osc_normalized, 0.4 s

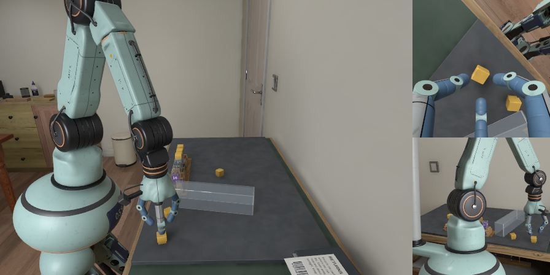R 255 -201 74, 0 1 -100, -23 97 0, 40, tips 0 -28 146, 24 14 147, -25 14 147. Base. Camera 383 -762 529, -1 93 -36, 100 0 -2

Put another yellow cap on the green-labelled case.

[0.003, -0.008, -0.017, 0.000, 0.000, 0.000, 0.43, 0.000, 0.000, 0.000, 0.000, 0.000, 0.000, 0.000, 0.000, 0.000, 0.000, 0.000, 0.000]
